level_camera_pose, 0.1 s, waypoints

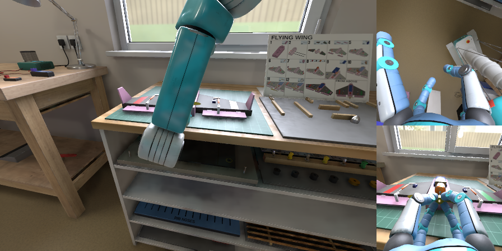R -26 162 455, 10 -3 99, 74 67 -6, 12, tips 0 -12 123, 13 0 122, 0 13 123, -12 0 123. L -392 36 22, 0 100 0, 65 0 76, 26, tips 0 20 123, 96 0 108, 0 -19 123, -93 0 111. Base. Head -36 28. Camera 232, 0 46 89, 100 0 0
R494541364510497599574567494012t500500500i500500500m500500500r500500500 L402509255500600500565500576026t500500500i500500500m500500500r500500500 B500500500 E500500

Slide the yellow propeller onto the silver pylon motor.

R494541364509497600576565495000t500505498i494500497m501492496r504500498 Lr498500498 E501500
